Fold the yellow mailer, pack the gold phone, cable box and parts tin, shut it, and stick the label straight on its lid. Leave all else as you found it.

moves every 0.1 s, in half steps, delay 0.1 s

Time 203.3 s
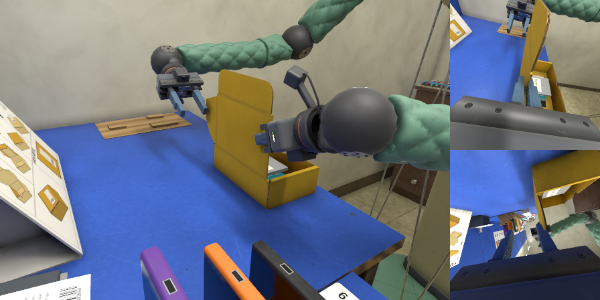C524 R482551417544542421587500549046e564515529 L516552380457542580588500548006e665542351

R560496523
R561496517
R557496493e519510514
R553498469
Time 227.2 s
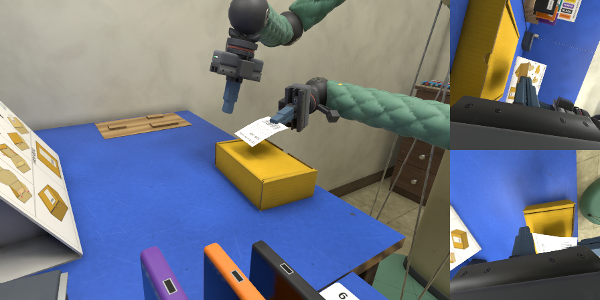C524 R500550417482598490587521546000e556504539 L527554411434517427489402487000e644537355

hold
R515510471 L501526494500502500500
R529524446502502500500 L501552492
R536536433502504500500 L503558492500502500500
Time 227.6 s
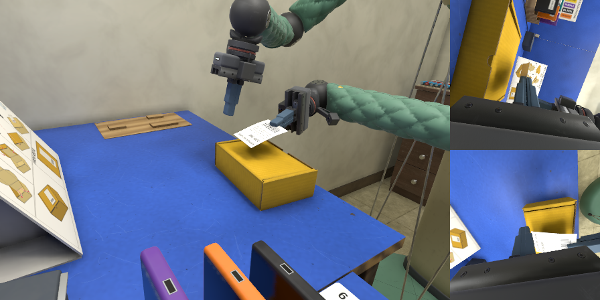C524 R502553412482598490587521545000e557506534 L527559410434517427488402487000e646537355

R532542439 L502542496
R524554454500502502500e510522455 L502522498
R517562467e511520465
R509556485500502500500e510516477 L502498502
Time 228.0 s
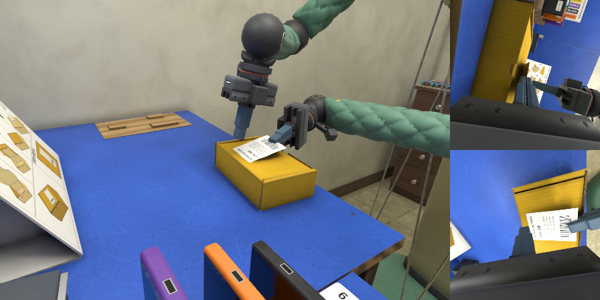C524 R507564401481598491587521544000e559511525 L527566410433517428489402487000e646538356

R507546495
R502524498
hold
R502504498
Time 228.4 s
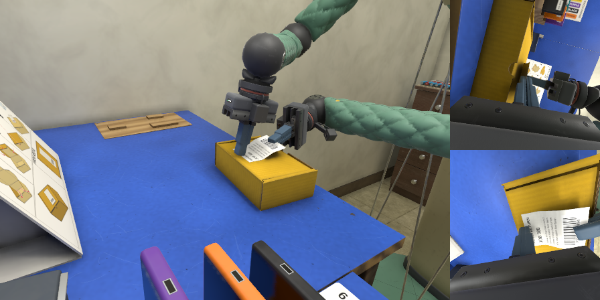C524 R507570401482598491588520543000e561513524 L526566410433517428488402487000e646538356

hold
L504496498500500502513
L504492498
L504490500
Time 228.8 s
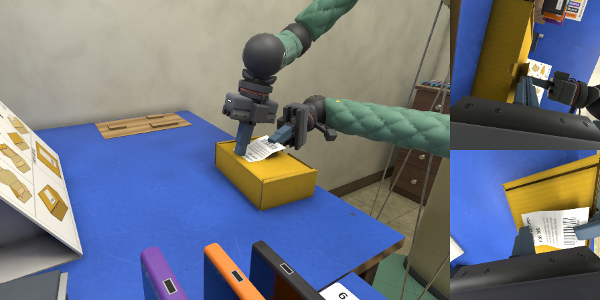C524 R508570401482598491588520543000e561513524 L526566410433517428488401488000e646538356

hold
L512494503
L543494518e512504503
L571498534e528510506
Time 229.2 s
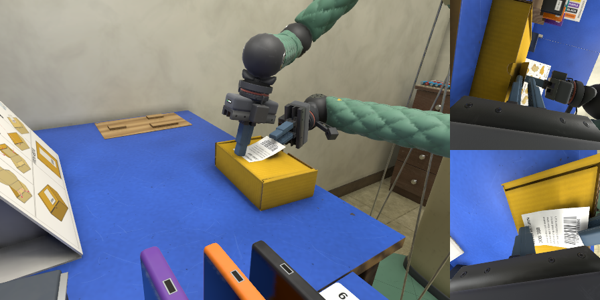C524 R507570401482598491588520543000e561513524 L528565410433517428489401487013e647538356

L562528530500502500500e527512512
L527554512e513508513
L498552496500502500500
L485530491
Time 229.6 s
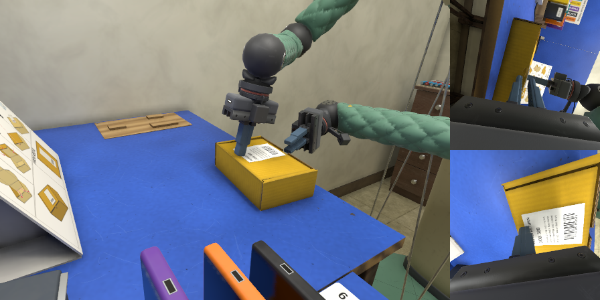C524 R507570401481598491588521543000e561513524 L537573415432517429489401488013e652540358

L487512491
hold
hold
R506502501
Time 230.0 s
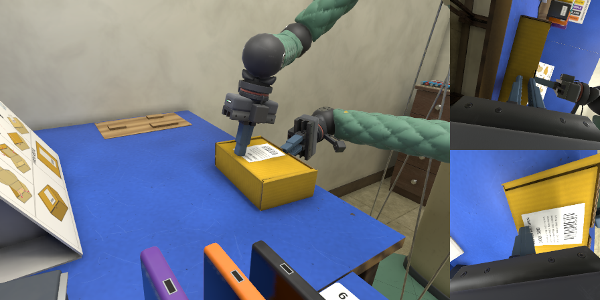C524 R507570401482598491588520543000e561513524 L535575414432517429489401487013e651540358

R521504508
R539504515
R550506522
R554506525e518506528
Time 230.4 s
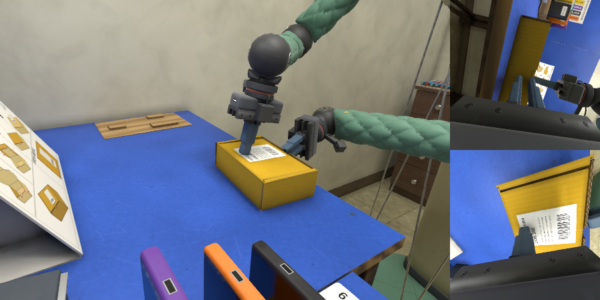C524 R513570403481598491588521543000e564515528 L535575414432517429489401487013e651540358

R552506525e516504527
R552506525e516504525
R552506523
R550506522
